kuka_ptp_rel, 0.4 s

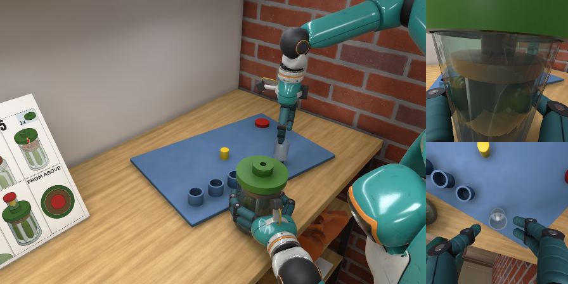R joints 53 99 -55 120 95 -75 126, 342 -404 118, 0 0 -100, 0 -100 0, 55, tips 0 -36 145, 12 35 147, -12 36 146. L joints 16 9 -51 102 24 -12 80, 363 -186 65, 51 -86 -2, -86 -51 1, 78, tips 0 46 145, 12 -49 146, -12 -50 146. Torso joints 487. Base. Camera 265 471 609, 25 -81 -53, -95 -31 2

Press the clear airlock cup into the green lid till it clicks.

R: PTP_REL {A1 -0.56, A2 -0.11, A3 -0.36, A4 -0.35, A5 -0.42, A6 0.70, A7 0.08}
R: GRIP(54.3)
L: GRIP(62.8)
